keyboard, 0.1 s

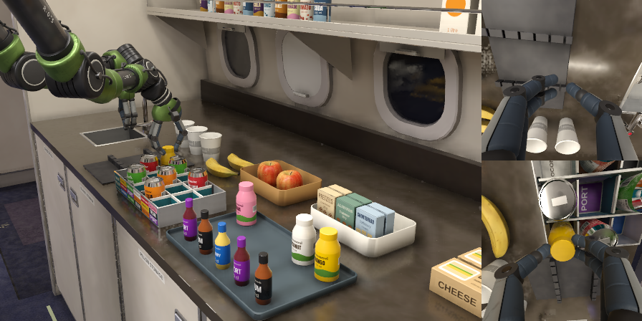R -223 473 1502, -1 100 -1, -85 -1 -53, 29, tips 0 -24 145, 12 23 146, -12 23 146. L -389 452 1712, 0 100 0, -52 0 85, 12, tips 0 15 145, 12 -14 147, -12 -14 146. Base. Camera 579, 0 32 95, 100 1 0

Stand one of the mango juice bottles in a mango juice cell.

R> r6 z5 thumb 0 -2 0 index 0 2 0 middle 0 2 0
